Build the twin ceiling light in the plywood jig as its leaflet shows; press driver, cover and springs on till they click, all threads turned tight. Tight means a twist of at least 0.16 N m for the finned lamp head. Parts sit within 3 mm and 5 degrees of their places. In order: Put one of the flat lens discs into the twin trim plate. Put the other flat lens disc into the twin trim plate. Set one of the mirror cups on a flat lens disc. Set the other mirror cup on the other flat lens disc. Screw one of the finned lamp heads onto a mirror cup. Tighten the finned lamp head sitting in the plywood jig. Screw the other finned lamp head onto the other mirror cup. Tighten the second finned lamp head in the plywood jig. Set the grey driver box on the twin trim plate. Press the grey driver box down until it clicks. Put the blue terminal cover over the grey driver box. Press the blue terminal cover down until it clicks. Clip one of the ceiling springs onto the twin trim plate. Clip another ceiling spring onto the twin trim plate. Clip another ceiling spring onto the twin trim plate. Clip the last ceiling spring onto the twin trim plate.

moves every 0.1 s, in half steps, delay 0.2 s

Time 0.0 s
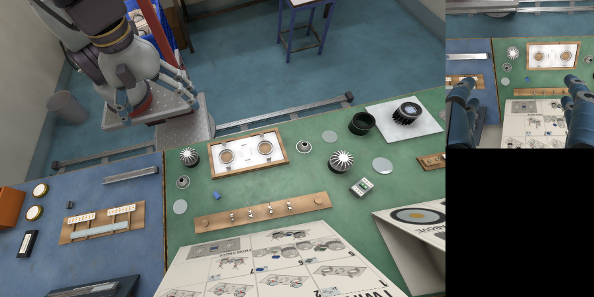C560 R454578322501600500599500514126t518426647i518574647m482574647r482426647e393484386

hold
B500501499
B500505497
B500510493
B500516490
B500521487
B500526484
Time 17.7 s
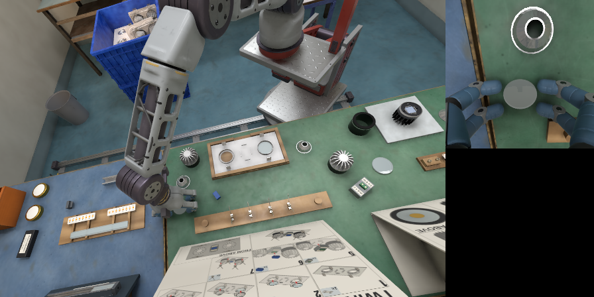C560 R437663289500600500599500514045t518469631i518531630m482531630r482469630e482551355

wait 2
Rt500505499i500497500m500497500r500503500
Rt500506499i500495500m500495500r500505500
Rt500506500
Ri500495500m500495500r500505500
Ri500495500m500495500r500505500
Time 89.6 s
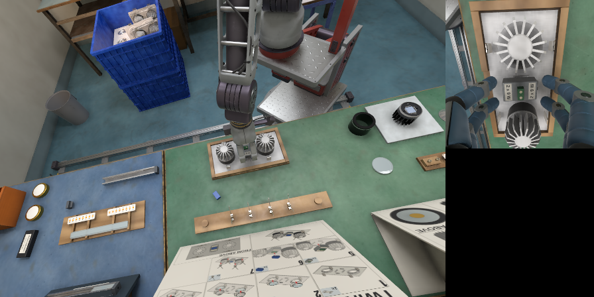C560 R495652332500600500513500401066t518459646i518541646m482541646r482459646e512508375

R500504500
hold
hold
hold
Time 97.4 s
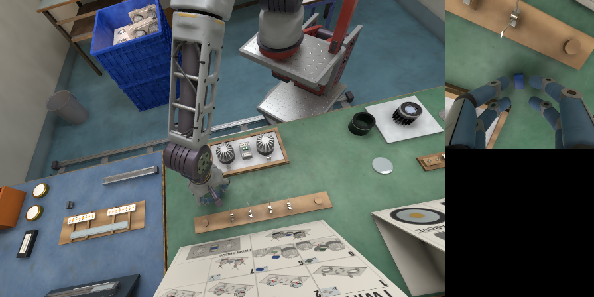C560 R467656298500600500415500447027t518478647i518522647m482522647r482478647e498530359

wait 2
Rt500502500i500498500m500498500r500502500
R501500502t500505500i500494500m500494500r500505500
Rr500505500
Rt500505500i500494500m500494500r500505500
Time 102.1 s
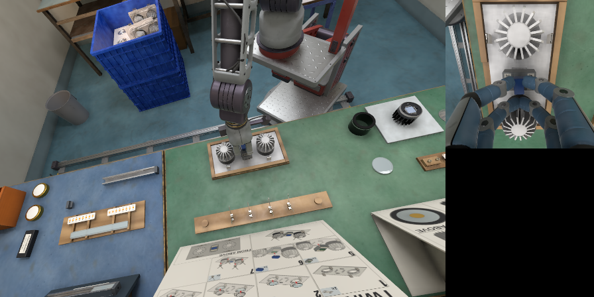C560 R492648331500600500517500401008t518487645i518511646m482504646r482495645e512506377

R499508498t500501500i500499500m500499500r500501500
R499508498t500499500i500500501m500501500r500499500
R500506500i500501500
R500492500t500500499m500500499r500500499
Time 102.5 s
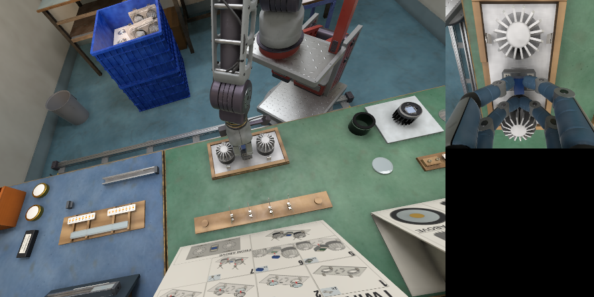C560 R492649331500600500516500401012t518485646i518513647m482506647r482493646e511507376

R500484500t500500499i500500499m500500499
R500482500t500497500i500502499m500502500r500498500
R500486500t500497500m500502500r500498500
Ri500502499
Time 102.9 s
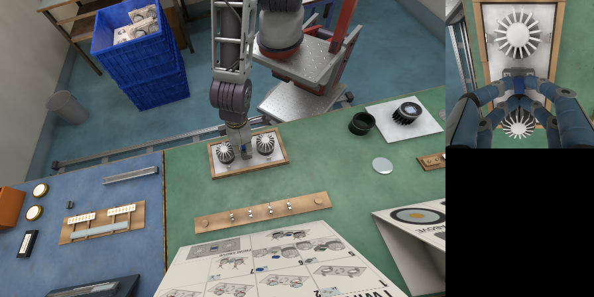C560 R492647331500600500516500401014t518484645i518514646m482507646r482492646e512506378

Ri500502500m500504500r500495500
Rt500499501m500508501r500493501
Rt500500501m500509500
R501500502500504500500t500499501i500500501m500498500r500501501
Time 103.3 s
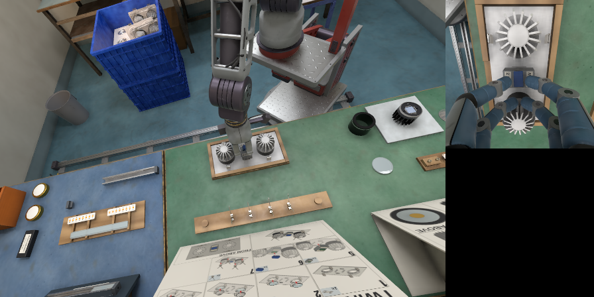C560 R492646331500600500516500401019t518481646i518516646m482511646r482487646e512505378

R506496504500520500500t500503500i500497501m500495500r500504500
R509494507500538500500t500505500m500495500r500505500
R509494512500562500500i500495500m500495500r500505500
R503496514500582500500t500504500i500494500m500495500r500505500
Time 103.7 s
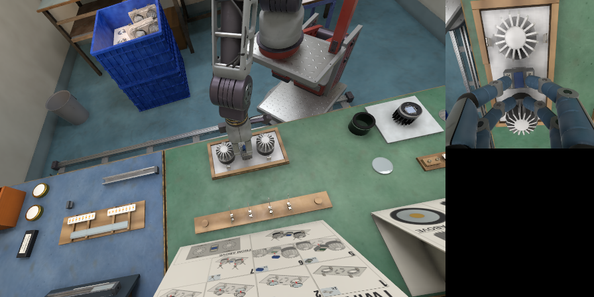C560 R493645332500600500502500400015t518483646i518515647m482510647r482488646e513505379

R499498515500596500500t500505500i500494500m500495500r500505500
R497504514500600500500i500495500m500496500r500505500
R493506511500588500500t500505500i500494500r500504500
R494506506500568500500t500505500
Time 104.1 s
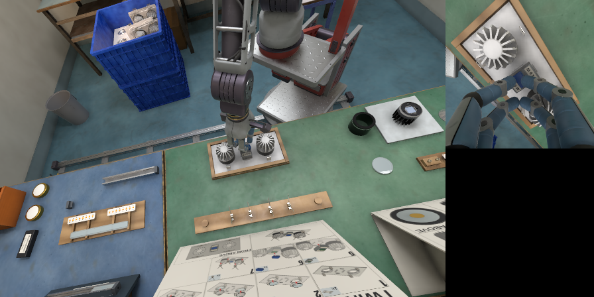C560 R493645335500600500439500420004t518489646i518509647m482506647r482492647e513503381

R496506501500538500500t500505500
R498508501t500501500i500498499m500497499r500504499
R500512500t500504498i500493497m500492497r500508497
R500516500
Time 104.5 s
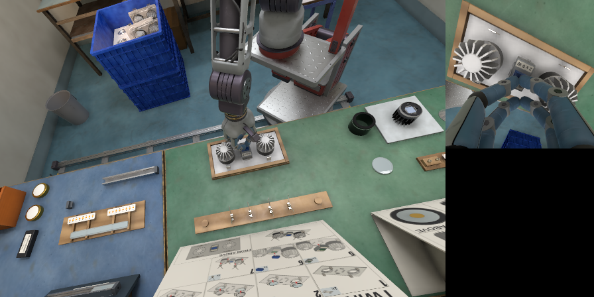C560 R492647335500600500417500444000t518493647i518506648m482507648r482493648e512504380

R501520502t500509496i500486494m500485493r500515493
R501524502t500521488i500470481m500468479r500532479
Rt500531479i500458466m500456464r500544464
R500520500t500532479i500457465m500455462r500544462
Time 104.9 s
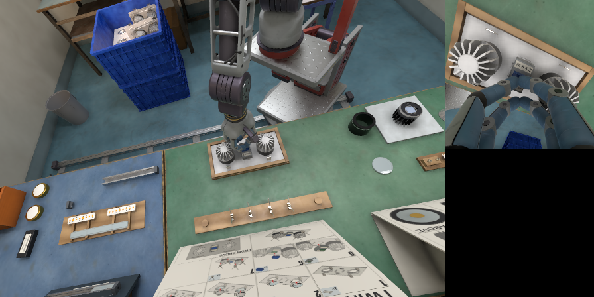C560 R492648335501600499417500444000t518493646i518504646m482505647r482495647e511505380

R500506500i500458466m500456463r500544463
R500494500t500530480
R500492500
R500494500
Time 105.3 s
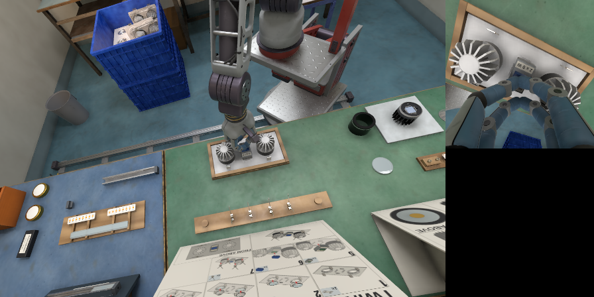C560 R492647335501600499417500443000t518495645i518504645m482504646r482495647e512504380

hold
R500498500
hold
hold
R500484500t501526482i500462470m500460468r500540468
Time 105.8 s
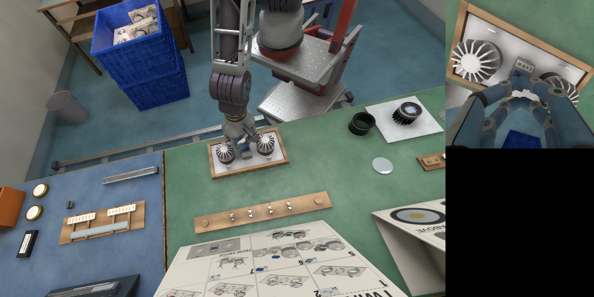C560 R492646335500600500418500443000t518495645i518504645m482504646r482495647e512504380

R499468498t501510493i500482488m500481486r500519486
R499462492t500490500i500509499m500508498r500492498
R495470481500498500500t500482501i500520501m500519500r500481500
R492482460500486500500i500521503m500519502r500481502
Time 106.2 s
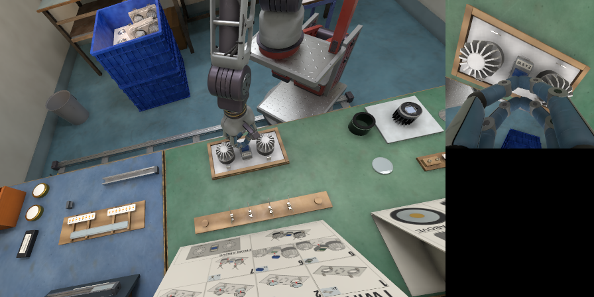C560 R492641335500600500418500443000t519492644i518504644m482505645r482494645e514501384

R489492440500474500500i500515503m500514502r500486502
R485498416500456500500t500497501i500506501
R480498399500440500500i500501500m500501500r500499500
R480500386500430500500t500501500
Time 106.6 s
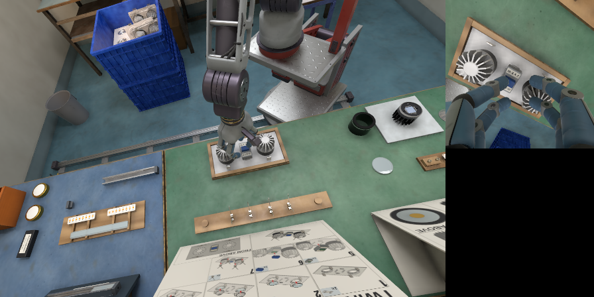C560 R489638322500600500430500428031t518476646i518523647m482523647r482477647e513505379

R479502382500424500500t500501500r500501500
R479502384500422500500
R479502389498428501500i500499500m500499500
R482504402498442501500t500501500r500501500
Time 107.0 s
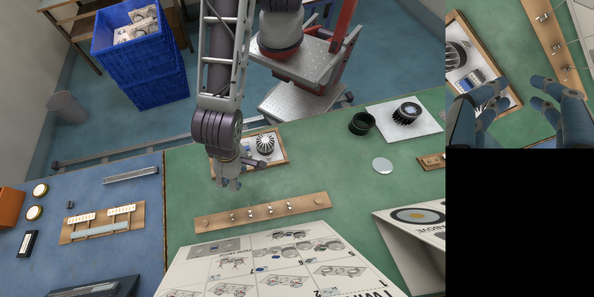C560 R485638298500600501478501402030t518477646i518523647m482523647r482477647e510517365

R485510416498456501500
R489514436498474501500
R493516456500488500500
R494510479
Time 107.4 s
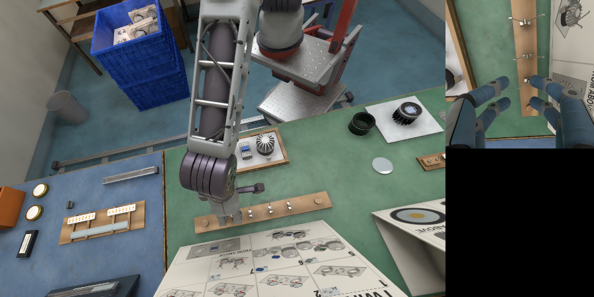C560 R481640279500600500512500401029t518478646i518522647m482522646r482478647e508529355

R497504492498498501500
hold
hold
R499516504500502500500
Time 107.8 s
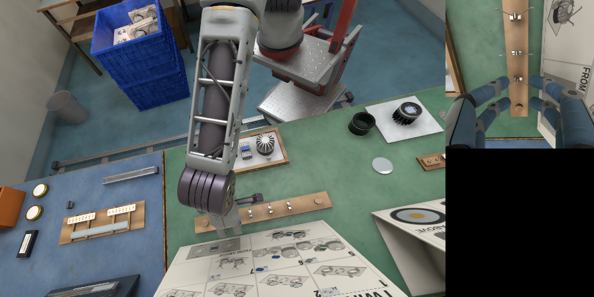C560 R481641276500600500514500401028t518478646i518522647m482522646r482478647e508532353

R498532507500504500500
R496546506
R492548503500502500500
R485544499
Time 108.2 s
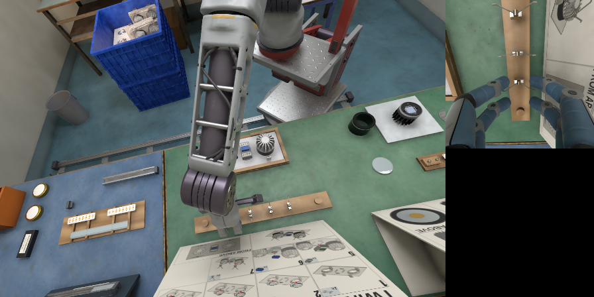C560 R480647277500600500512500401028t518478646i518522647m482522646r482478647e507534352

R478534497
R482526498
R491522499
hold
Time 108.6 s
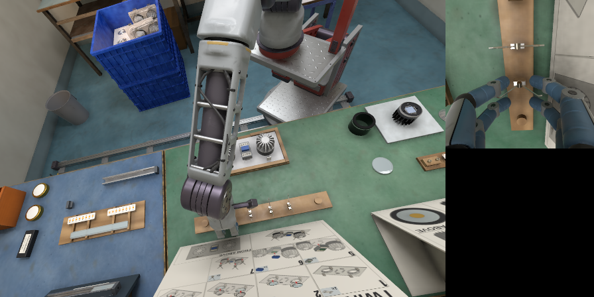C560 R477655277500600500512500401028t518478646i518522647m482522646r482478647e504539349

R497504499
hold
R500500500
Rt500501500i500498500m500499500r500502500
Rt500504500i500495500m500495500r500505500
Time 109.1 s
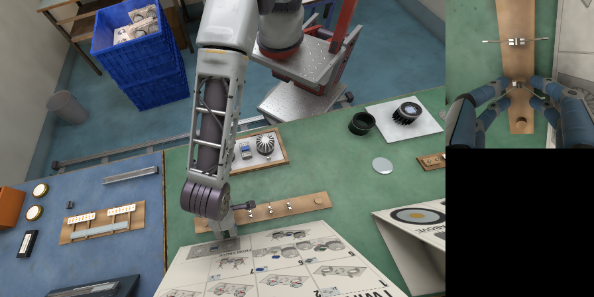C560 R476656277500600500512500401028t518478646i518522647m482522646r482478647e504540349

Rt500504500i500495500
Rt500504500i500495500m500495500r500505500
Rt500504500i500495500m500495500r500505500
Rt500504500i500495500m500495500r500505500
Rt500502500i500499500m500495500r500505500
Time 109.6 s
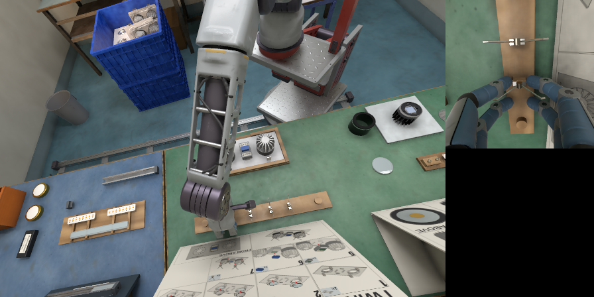C560 R476656277500600500512500401018t518483646i518517647m482517647r482483647e504540349

Rt500499500m500495500r500505500
Rm500495500r500505500
Rm500495500r500505500
Rm500495500r500505500
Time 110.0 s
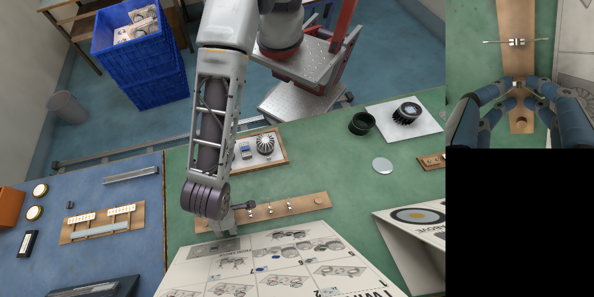C560 R476656277500600500512500401017t518483647i518516647m482512647r482489647e504540349

Rm500495500r500505500
Rt500507498i500490496m500492496r500508496
Rt500520492i500472486m500475485r500525485
Rt500530483i500459473m500462470r500538470
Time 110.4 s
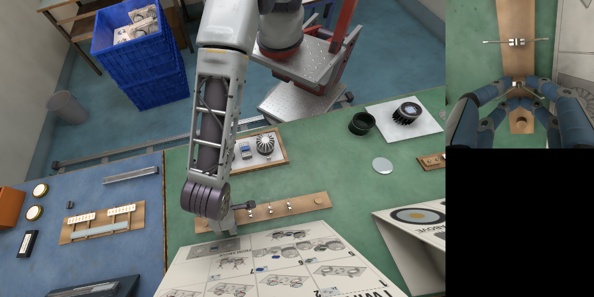C560 R476656277500600500512500401018t518482647i518516647m482507647r482493647e504540349

Rt500532480i500456469m500460467r500541466
R500498500t500533480i500456469m500460467
R500484500t500531481m500460468
R500464500
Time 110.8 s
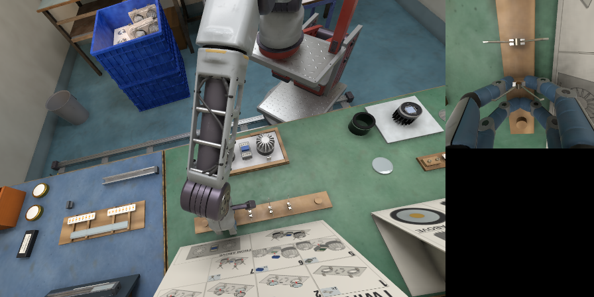C560 R476656277500600500512500401012t518486645i518514646m482505645r482496645e504540349

R500442500
R499428503500502500500
R500428511500510500500
R500440523500518500500
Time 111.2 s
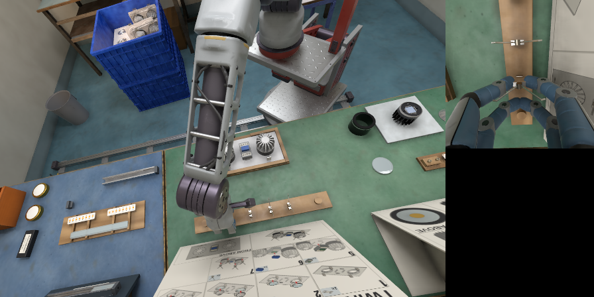C560 R476647277500600500512500401012t518486645i518514646m482505645r482496645e505534352

R500460547500530500500
R497476569502542499500
R497488592502558499500
R498496607500572500500
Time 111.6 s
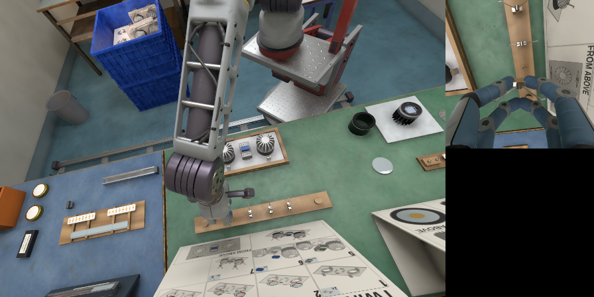C560 R476636285500600500494499400012t518486645i518514646m482505645r482496645e506523360

R500498611500578500500
R499500609500582500500
R499500609502582499500
R498498611502582499500
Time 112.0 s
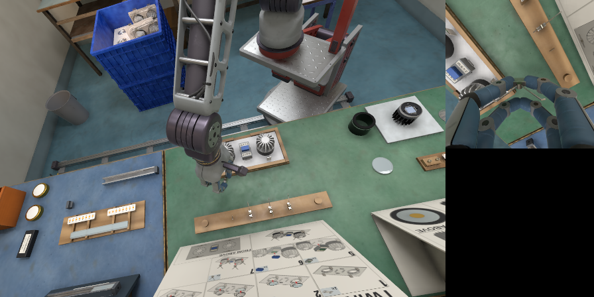C560 R476635307500600500444500417012t518486645i518514646m482505645r482496645e507511374

R499500609500576500500
R500500604500568500500
R500510587502554499500
R497520569502538499500
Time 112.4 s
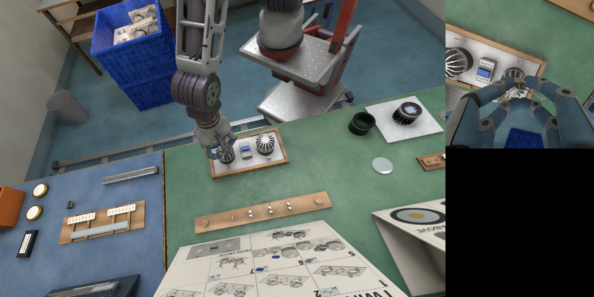C560 R476636331500600499408500461012t518486645i518514646m482505645r482496645e507502386

R498538548502522499500
R500550530500510500500
R501550515
R500538506
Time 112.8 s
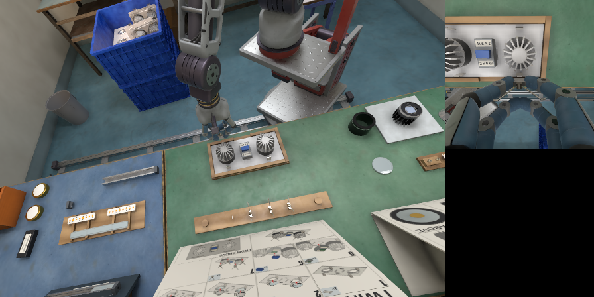C560 R476641344501600500401500486012t518486645i518514646m482505645r482496645e504502388

R500522500
hold
hold
hold
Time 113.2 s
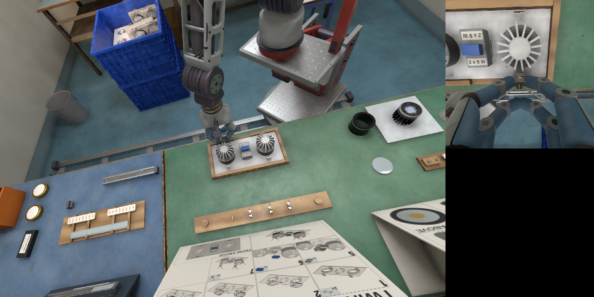C560 R476648345500600500401500486012t518486645i518514646m482505645r482496645e502505385

R497502499
R496506499
R496508499
R498508501
R500508500
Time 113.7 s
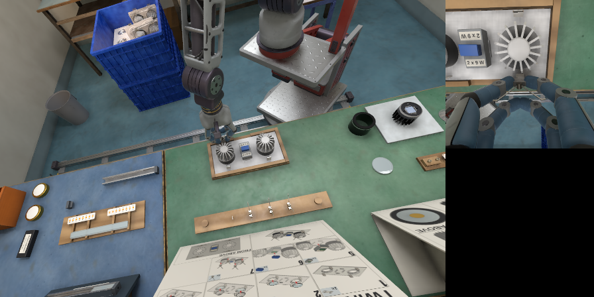C560 R475649345500600500401500486012t518486645i518514646m482505645r482496645e501505384

R500506500
R500504500
hold
hold
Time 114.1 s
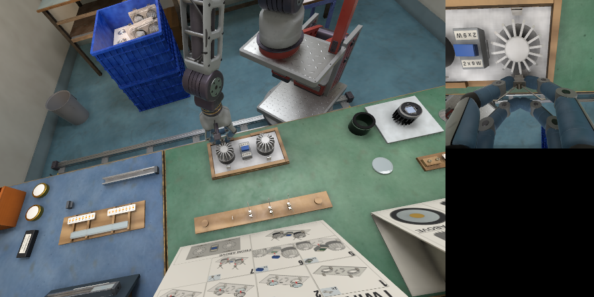C560 R475651345500600500401500486012t518486645i518514646m482505645r482496645e501506383

hold
R502508499
R502516499
R500520500
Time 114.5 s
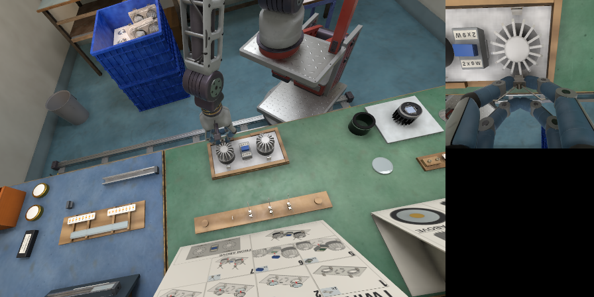C560 R475651345500600500401500486012t518486645i518514646m482505645r482496645e501507383

R500518500
R500516500
R500520500
R500520500
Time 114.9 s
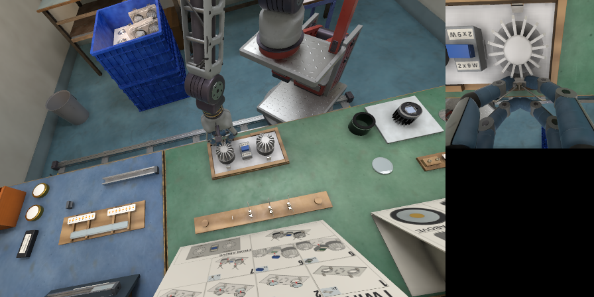C560 R475654345500600499401500486012t518486645i518514645m482505645r482496645e499508381

R500516500
R500506500
R500498500
R500498500
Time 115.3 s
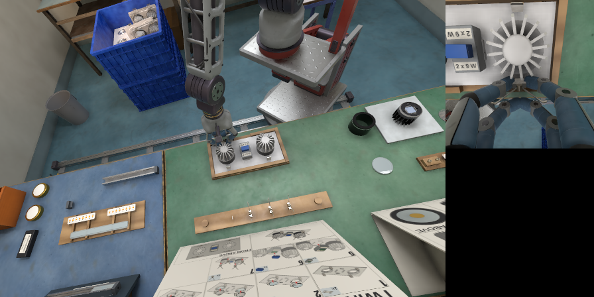C560 R475654345500600499401500486012t518486645i518514645m482505645r482496645e499508381

hold
hold
Rt500517493i500474488m500477487r500523487
R500498500t499500500i500499500m500499500r500501500
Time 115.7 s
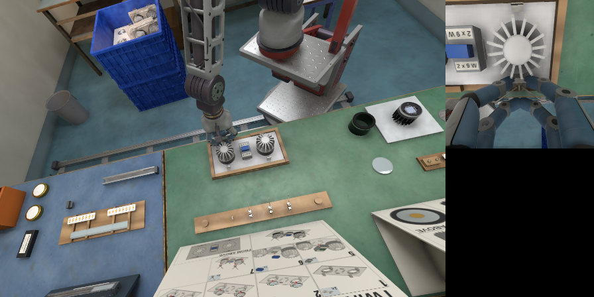C560 R475654345500600499401500486012t518486645i518514646m482505645r482496645e499508381

Rt500499500i500500501m500501500r500499500
R500498500i500500499
R498488507t500500499i500500499m500500499r500500499
R497474516t500500499i500500499m500500499r500500499
R496462525t500496500i500504500m500504500r500496500
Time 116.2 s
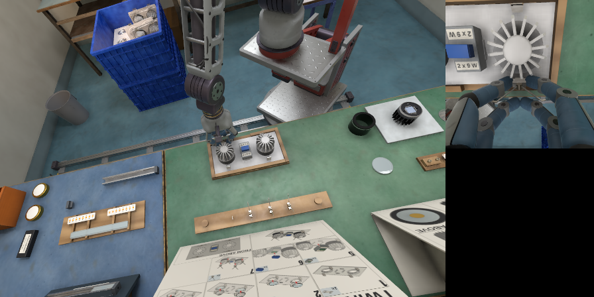C560 R475653345500600500401500486017t518483646i518516647m482507646r482493646e500507382

R496452525t500492501i500507500m500511501r500490501
R497446516t500493501i500505500m500513501r500487501
R499446503t500497501i500503500r500489501
R504456492m500506500
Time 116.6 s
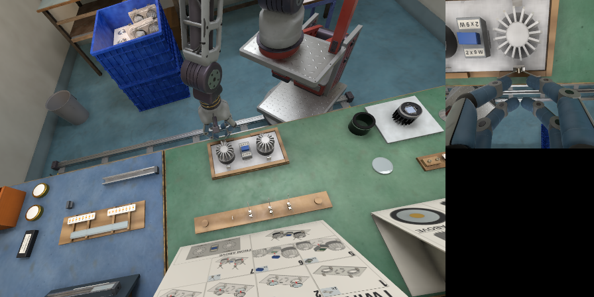C560 R474645350500600499401500486026t518478646i518520646m482513646r482488646e504501391

R511470479502496499500t500502500
R521484458502484499500r500498500
R531494438500468500500
R541500419500450500500
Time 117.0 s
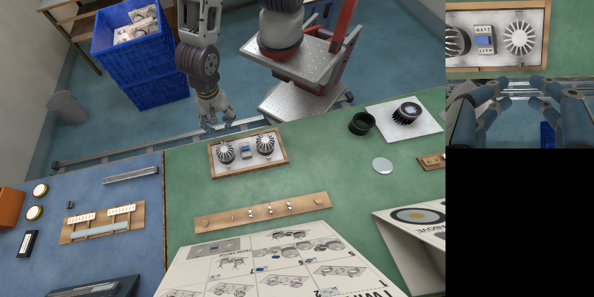C560 R476636347500600500401500484028t518477646i518522646m482521646r482479647e508498392

R549500406500436500500
R551500399500426500500
R549500401500422500500
R550502403499422498500
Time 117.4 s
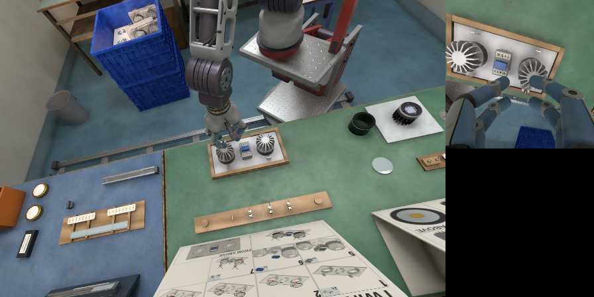C560 R485636329500600500416500446028t518478646i518522646m482521646r482478647e512503382

R548502404497422499500
R549502401497420499500
R551500401499422498500
R550500403500432500500
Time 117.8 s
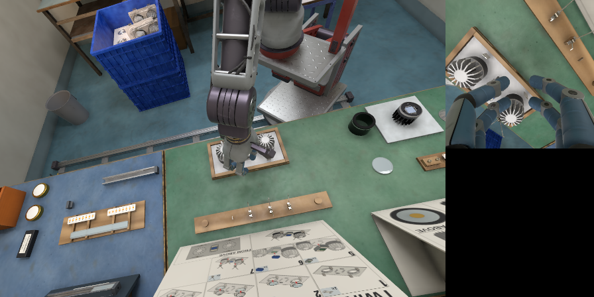C560 R495636308500600500460500408028t518478646i518522646m482521646r482478647e517510371

R545502412500444500500
R537508427499460498500
R528514443497476499500
R518524462498490501500
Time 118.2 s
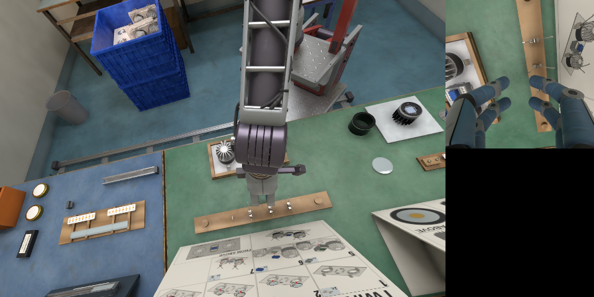C560 R506636288500600501506501400028t518478646i518522646m482521646r482478647e522519360

R510530480
R504522492
hold
hold
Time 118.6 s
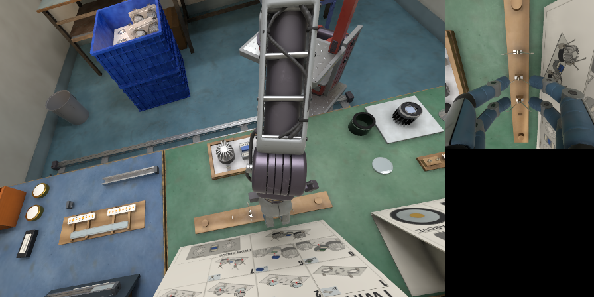C560 R509641281500600500513500401028t518478646i518522646m482521646r482478647e523524355

hold
R499514504500502500500
R498532507500504500500
R496546506500506500500
